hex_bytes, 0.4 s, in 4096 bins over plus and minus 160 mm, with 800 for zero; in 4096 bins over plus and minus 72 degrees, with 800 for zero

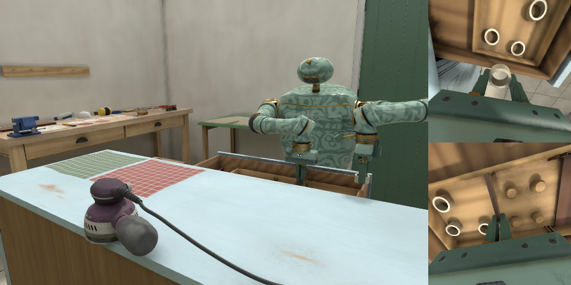R 324 397 1043, 0 100 0, -83 0 56, 5. L 496 343 917, 1 100 -1, 56 0 83, 42. Base. Camera 486, -1 22 97, 100 2 0

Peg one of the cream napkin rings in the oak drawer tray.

83D80C8617FE877800FFF800800800800800800B63800800800
